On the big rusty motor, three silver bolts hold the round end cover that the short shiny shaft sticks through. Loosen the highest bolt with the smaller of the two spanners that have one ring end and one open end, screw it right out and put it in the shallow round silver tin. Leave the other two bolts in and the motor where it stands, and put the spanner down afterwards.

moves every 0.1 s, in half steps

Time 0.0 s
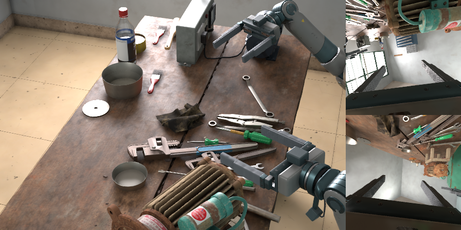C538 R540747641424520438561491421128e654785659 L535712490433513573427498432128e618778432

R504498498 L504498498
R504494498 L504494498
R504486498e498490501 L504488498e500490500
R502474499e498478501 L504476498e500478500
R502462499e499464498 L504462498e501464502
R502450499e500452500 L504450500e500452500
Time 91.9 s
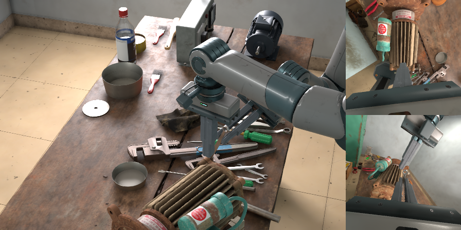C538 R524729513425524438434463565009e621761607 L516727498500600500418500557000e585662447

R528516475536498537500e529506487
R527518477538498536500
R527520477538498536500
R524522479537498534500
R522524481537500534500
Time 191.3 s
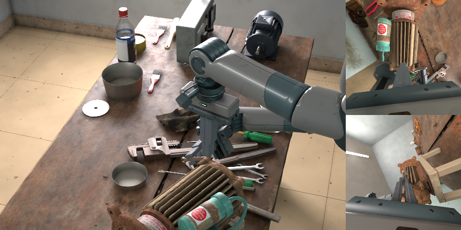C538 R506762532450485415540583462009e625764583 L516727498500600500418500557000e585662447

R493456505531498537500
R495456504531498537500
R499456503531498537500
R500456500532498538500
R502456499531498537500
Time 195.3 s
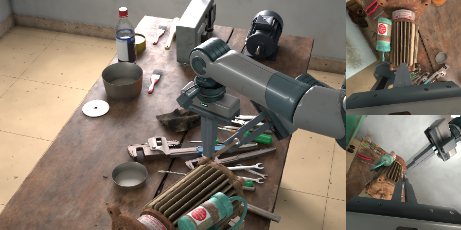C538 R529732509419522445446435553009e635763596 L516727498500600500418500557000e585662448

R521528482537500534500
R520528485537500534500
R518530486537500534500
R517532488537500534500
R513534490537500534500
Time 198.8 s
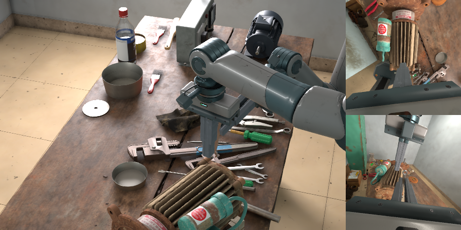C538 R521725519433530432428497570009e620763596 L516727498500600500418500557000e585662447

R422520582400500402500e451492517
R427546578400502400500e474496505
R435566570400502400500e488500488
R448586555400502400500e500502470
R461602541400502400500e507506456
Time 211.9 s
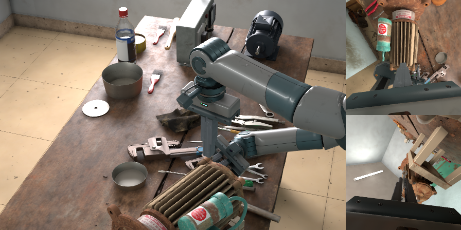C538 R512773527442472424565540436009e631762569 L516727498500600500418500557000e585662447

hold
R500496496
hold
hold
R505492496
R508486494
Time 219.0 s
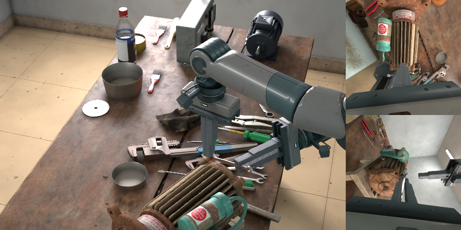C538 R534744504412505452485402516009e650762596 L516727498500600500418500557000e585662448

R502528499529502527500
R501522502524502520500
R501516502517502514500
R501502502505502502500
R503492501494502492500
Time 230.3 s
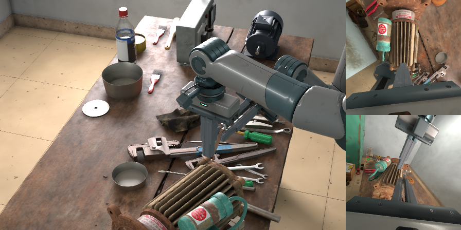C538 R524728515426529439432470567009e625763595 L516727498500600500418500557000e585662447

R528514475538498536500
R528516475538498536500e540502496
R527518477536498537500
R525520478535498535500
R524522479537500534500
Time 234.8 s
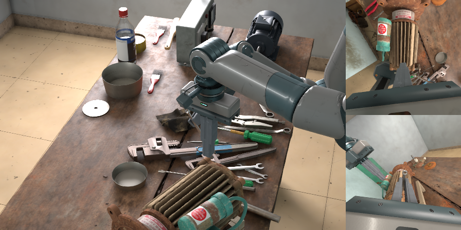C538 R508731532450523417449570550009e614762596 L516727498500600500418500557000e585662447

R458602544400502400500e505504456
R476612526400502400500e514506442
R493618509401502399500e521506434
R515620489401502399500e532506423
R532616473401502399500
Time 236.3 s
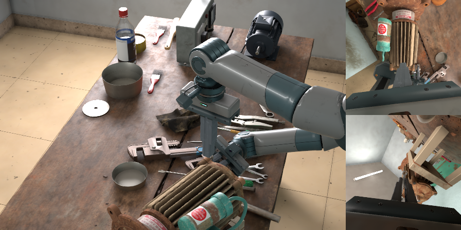C538 R511773527442472423566540436009e630762567 L516727498500600500418500557000e585662447

hold
hold
R505492496
R508488494e504502505
R509484492e509502511
R510484493e511502515
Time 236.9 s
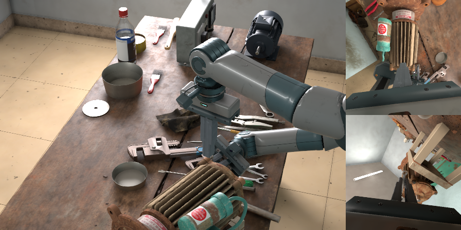C538 R512771526442472423566540436009e631762568 L516727498500600500418500557000e585662447

R510482493e508502509
R508484494
R504486498502500504500
R498488501506498508500
R493484505512498517500
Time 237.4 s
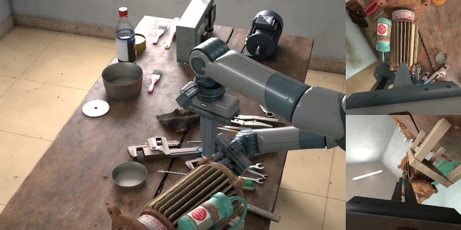C538 R513770526442473423565542437009e633763569 L516727498500600500418500557000e585662447

R491480508518498521500
R489476514525500526500
R485472515530500533500
R483468516531500537500
R485466515532500538500
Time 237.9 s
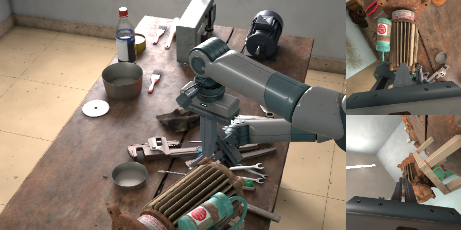C538 R509767529447477418556563447009e628763575 L516727498500600500418500557000e585662447

R487460515532500538500
R488458512534500538500
R490458511534498538500
R491456508531498537500
R494456507531498537500
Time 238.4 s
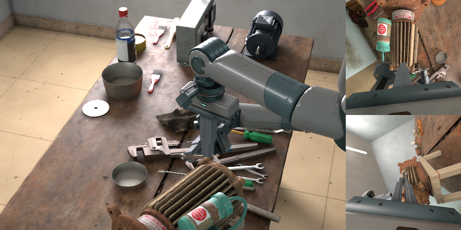C538 R505760533452486413536587466009e623764583 L516727498500600500418500557000e585662447

R495456504531498537500
R497456503532498538500
R500456500531498537500
R502456499531498537500
R504456498531498537500e479496518
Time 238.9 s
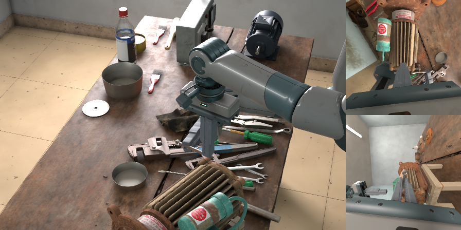C538 R503753535454496411512599490009e620763589 L516727498500600500418500557000e585662447

R505456496531498537500e481496517
R508456494531498537500e481496517
R509458492533498536500e485496520
R511458491533496536500e485496520
R513458490533496536500
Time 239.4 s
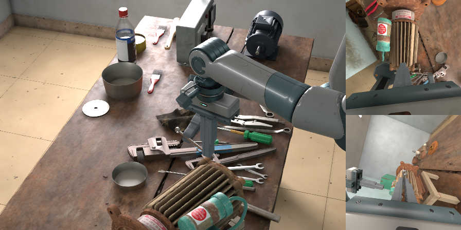C538 R504745534454507411486598515009e617762593 L516727498500600500418500557000e585662447

R514460487533496536500
R516462487533498536500
R518462486531498537500
R521464482533498536500
R521466482533498536500
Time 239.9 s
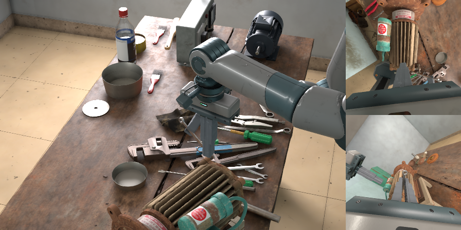C538 R506738532451517414462585538009e616762597 L516727498500600500418500557000e585662447

R522468480533498536500e492498508
R524470479532498534500e495500504
R525472478533498536500e494500502
R527474477533498536500e497500503
R527476477533496536500e499500503
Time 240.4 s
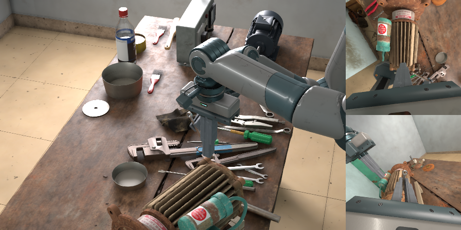C538 R510732529446525420444560556009e616762599 L516727498500600500418500557000e585662447

R528478475533496536500
R528480475535498535500
R530482474535498535500
R530486474533498536500
R532488473533498536500
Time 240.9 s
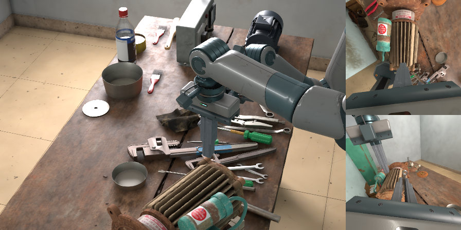C538 R514728524439530426432529568009e617762598 L516727498500600500418500557000e585662447

R532490473533498536500
R532494473535498535500
R532496473535498535500
R532498473535498535500e523504488
R532502473535498535500
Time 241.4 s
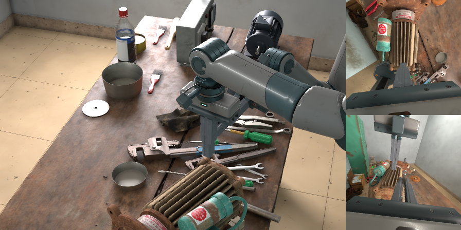C538 R520727518431530434429493570009e621763596 L516727498500600500418500557000e585662447

R532504473535498535500
R530508474535498535500
R530510474535498535500
R528512475537498534500
R528516475538498536500
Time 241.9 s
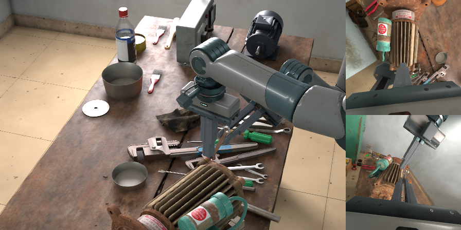C538 R525729513424527441435460564009e629763594 L516727498500600500418500557000e585662447

R527518477538500536500
R525520478536500537500
R524522481537500534500
R522524481537498534500
R521528482537500534500
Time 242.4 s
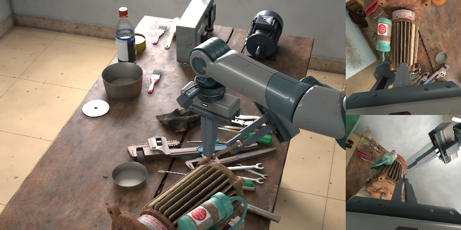C538 R530733509418521447450430550009e638763595 L516727498500600500418500557000e585662448

R519530483538500536500
R518532486538500536500
R516532487537500534500
R513534490537500534500
R511534491537500534500
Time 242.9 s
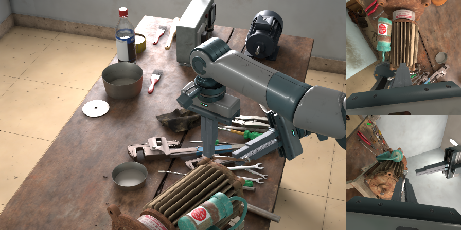C538 R533740505414512451471409530009e647762596 L516727498500600500418500557000e585662448

R510536493537500534500
R507534497537500534500
R506532498533502531500
R503528501529502527500
R501522502522502521500
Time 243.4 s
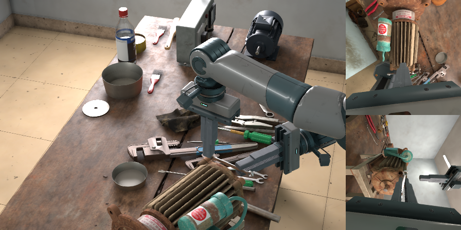C538 R535746504412503452492401509009e654761594 L516727498500600500418500557000e585662448

R501514502517502514500
R501502502505502502500
R503490501494502492500
R506486498489502490500
R510486493490502491500
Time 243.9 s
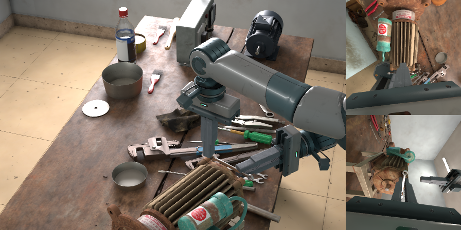C538 R535748504412503453494400505009e655761594 L516727498500600500418500557000e585662448

R517490488493500494500
R520494485
R514496487
hold
hold
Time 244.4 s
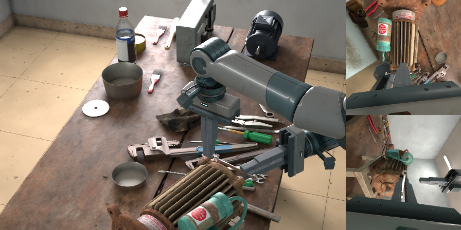C538 R537747502412504453492401508009e657761592 L516727498500600500418500557000e585662447

hold
L503498501
hold
R506490504493500494500
R512476508482500484500
R508458514467500469500
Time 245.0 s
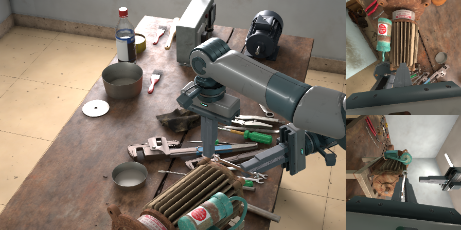C538 R538745502412505453488401511009e656761593 L516727498500600500418500557000e585662448

R499440518451500452500
R482428528434500435500
R464416538420500417500
R448416551410498408500
R439424561406498404500e358506484
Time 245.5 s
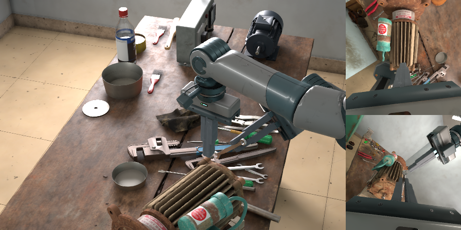C538 R531730510420524445442442557009e639763593 L516727498500600500418500557000e585662448

R434442568406498404500e366498497
R428462575406498404500e383492512
R425484578404500404500e407488523
R422508582402500401500e434490524
R424532581400500400500e457494512
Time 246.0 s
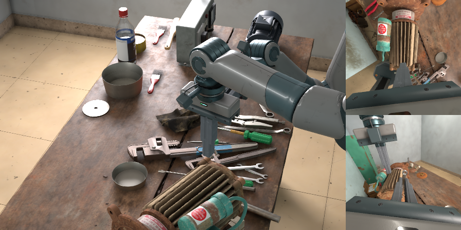C538 R514726526442529424433537565009e617762596 L516727498500600500418500557000e585662447

R428556575400502400500e477498497
R438576564400502400500e491502480
R454596549400502400500e503504462
R471608534400502400500e511504450
R487618516401502399500e519506437
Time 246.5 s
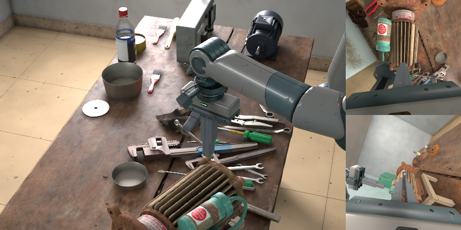C538 R503745538455504411489599509009e615762592 L516727498500600500418500557000e585662447

R506620498401502399500e525504428
R524618479401502399500e537504419
R537608464405502402500e547502416
R546588456416500412500e552500419
R546566456429500426500
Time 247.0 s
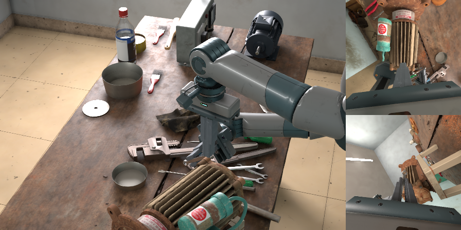C538 R508768533448477418553567448009e624763576 L516727498500600500418500557000e585662447

R540544463446500445500
R530528469461500460500
R515512478
R504504485
R497498488
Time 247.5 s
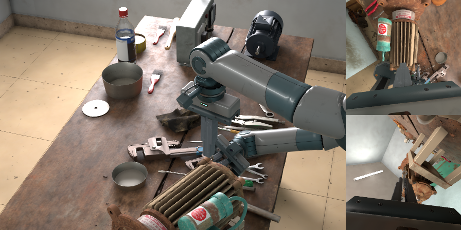C538 R512773528442472423565540436009e631762567 L516727498500600500418500557000e585662448

R498496490499500498500
hold
hold
hold
R506492498
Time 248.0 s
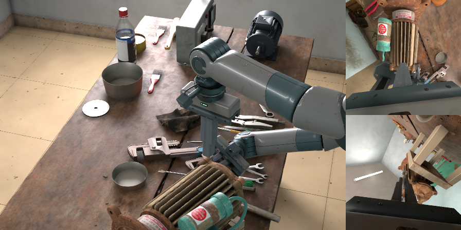C538 R511772527442472424566539436009e630762567 L516727498500600500418500557000e585662447

R507488495e505502511
R509484492e509504516
R510482493e508504518
R509482492
R508484494
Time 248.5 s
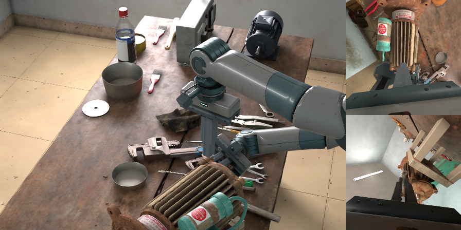C538 R513770525442473423566540436009e633763569 L516727498500600500418500557000e585662447

R504488498502500506500
R499488503507498510500
R496484506513498516500
R493480509518498521500
R489476514523500527500
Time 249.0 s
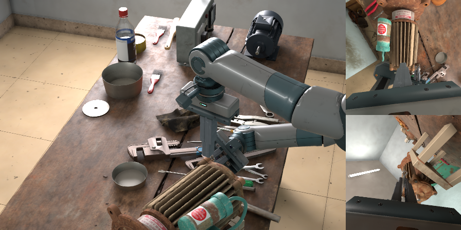C538 R512769527443475422563548439009e632763571 L516727498500600500418500557000e585662447

R485472515528500534500
R483468516531498537500
R485466515534498538500
R487460515534498538500
R488458512532500538500
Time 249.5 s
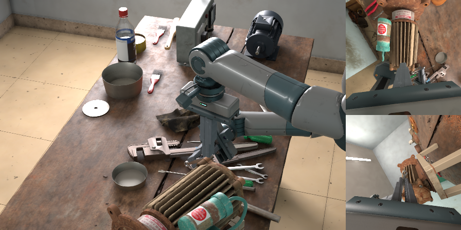C538 R508765531449481416549574454009e626763578 L516727498500600500418500557000e585662447

R490456511532500538500
R491456508532498538500
R494456507532498538500
R495456504532498538500
R497456503531498537500
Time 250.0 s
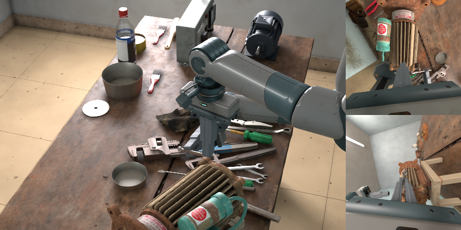C538 R504757534453491412524594478009e622763585 L516727498500600500418500557000e585662447

R500456500531498537500
R502456499531498537500
R504456498531498537500
R505456496533496536500e479496518
R508456494533496536500e479496518
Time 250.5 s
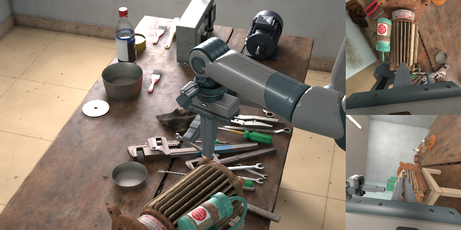C538 R503749535454502411499600502009e619763591 L516727498500600500418500557000e585662447

R509456492533496536500
R511458491531498537500
R513458490531498537500
R514460487533498536500
R518460486533496536500
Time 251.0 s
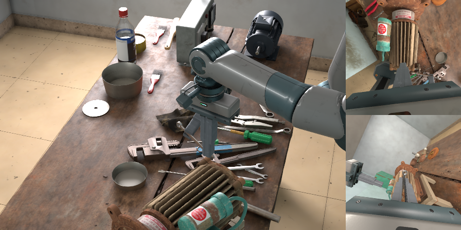C538 R505741534453512413474593527009e617762595 L516727498500600500418500557000e585662447

R519462483533496536500
R521464482533496536500
R521466482533498536500e492498508
R522468481533498536500e493500505
R524470479533498536500
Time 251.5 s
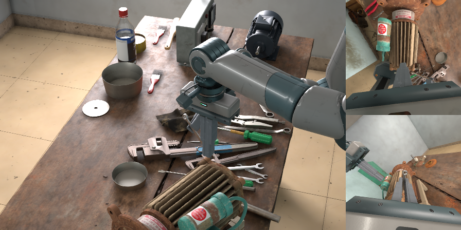C538 R508735531449521417452574548009e616762598 L516727498500600500418500557000e585662447

R525472478533498536500
R527474477533498536500
R526476475533498536500
R528478475535498535500
R528480475535498535500e501500497
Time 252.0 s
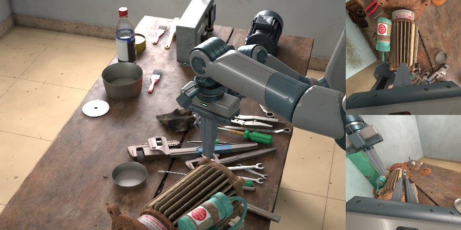C538 R512730527443527422438548562009e616762599 L516727498500600500418500557000e585662447

R530484474535496535500e506502493
R530486474533496536500e508502492
R532488473533498536500e510502493
R532492473535498535500e513502494
R531494471535498535500e515502494
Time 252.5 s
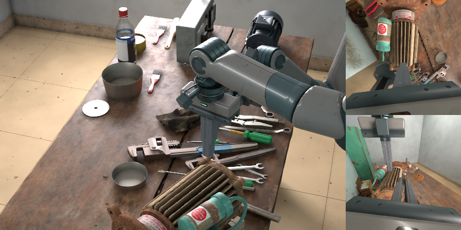C538 R517727521435530430429511570009e619762597 L516727498500600500418500557000e585662447

R531496471534498533500e517502493
R532500473535498535500e521504493
R530502474535498535500
R530506474535498535500
R530508474535498535500
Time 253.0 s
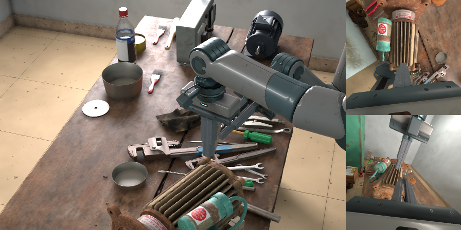C538 R522728516428529437431479569009e625763595 L516727498500600500418500557000e585662447

R530510474537498534500
R528514475537498534500
R526516475537498534500
R525518478535498535500
R525520478535500535500
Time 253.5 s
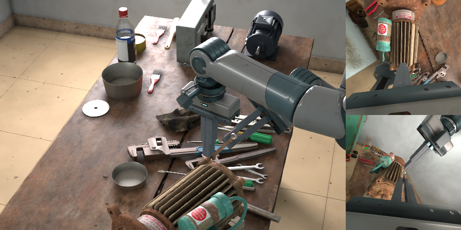C538 R528731511421524444441444558009e633763595 L516727498500600500418500557000e585662448

R524522479537500534500
R522526481538500536500
R521526482537500534500
R520528485537500534500
R518530486537500534500e539496498
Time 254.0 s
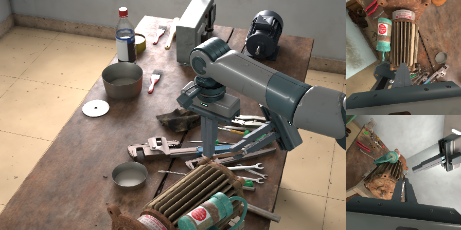C538 R532736507416517449459418541009e642763595 L516727498500600500418500557000e585662448

R517532488537500534500
R513534490537500534500
R511534491537500534500
R508534494537500534500
R507534497537500534500
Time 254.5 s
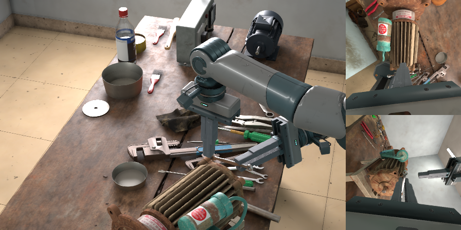C538 R535743504413507452483403518009e650762596 L516727498500600500418500557000e585662448

R504532498533500531500
R503526501527502527500
R501520502520502522500
R499514503515502515500
R501500502503502503500
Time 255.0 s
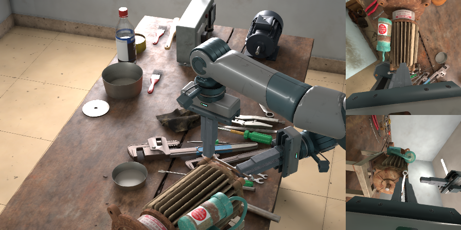C538 R535749504412500452499400502009e657761593 L516727498500600500418500557000e585662448

R503490501494502492500
R506484498488502488500
R510486493489500490500
R517490488
R518494486
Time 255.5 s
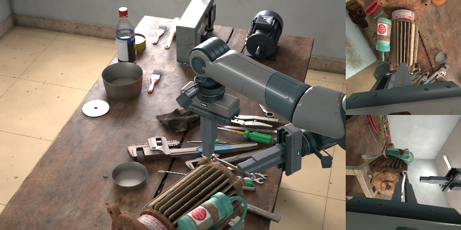C538 R536747503412504453492401507009e656761593 L516727498500600500418500557000e584662448

R514496487
hold
hold
hold
hold
R508484508489500490500
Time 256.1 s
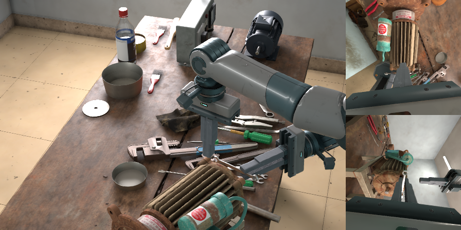C538 R538747502412503452492401508009e657761592 L516727498500600500418500557000e585662447

R512468512476500475500
R505446517457502457500
R492434521444500442500
R471422532426500425500
R456416543414500413500
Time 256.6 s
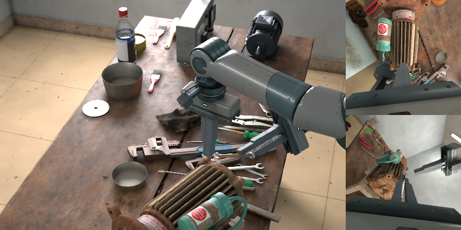C538 R535735507416518449457421543009e648762594 L516727498500600500418500557000e585662448

R443420555406498405500
R437430565406498404500
R432452573406498404500e370496507
R425472578406498404500e392490517
R424498581403500403500e422490521
